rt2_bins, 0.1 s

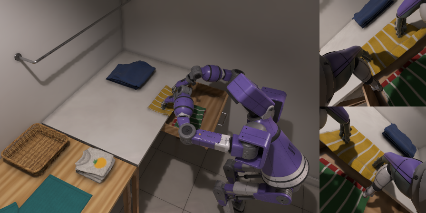R 641 -180 843, -13 -1 -99, 96 24 -13, 90, tips 15 -6 124, 21 99 125, 4 100 125, -13 100 122. L 625 -15 844, -12 -2 -99, -99 4 12, 91, tips 15 6 124, 21 -99 126, 4 -101 126, -13 -100 122. Base. Camera 122 1119 2032, 34 -64 -69, -86 -51 5

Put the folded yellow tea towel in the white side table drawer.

0 124 125 129 128 128 128 17 128 128 128 128 128 128 128 128 128 128 128 128 124 125 128 128 128 128 16 128 128 128 128 128 128 128 128 128 128 128 128 128 128 128
